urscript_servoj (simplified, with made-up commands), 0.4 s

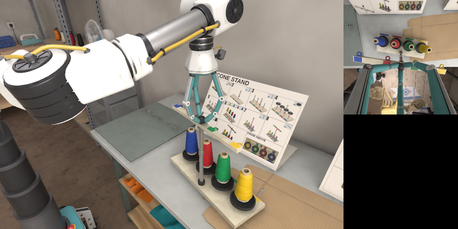R joints 75 77 -59 71 -100 104 -67, 488 -592 292, 0 -1 -100, -52 -86 1, 13, tips 0 -12 197, 12 7 198, -11 5 197. Torso joints 453. Base. Camera 73 -961 630, 55 67 -50, 75 -66 -6
servoj([1.3077, 1.3387, -1.0285, 1.2445, -1.7372, 1.8129, -1.1622])
rq_move(237)
set_thumb([0.000, -0.012, 0.197])
set_index([0.012, 0.007, 0.198])
set_middle([-0.011, 0.005, 0.197])
set_torso([0.453])
set_base([0.000, 0.000, 0.0000])

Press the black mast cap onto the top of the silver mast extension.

servoj([1.3124, 1.3402, -1.0251, 1.2494, -1.7366, 1.8188, -1.1592])
rq_move(233)
set_thumb([0.000, -0.014, 0.197])
set_index([0.013, 0.008, 0.198])
set_middle([-0.012, 0.006, 0.197])
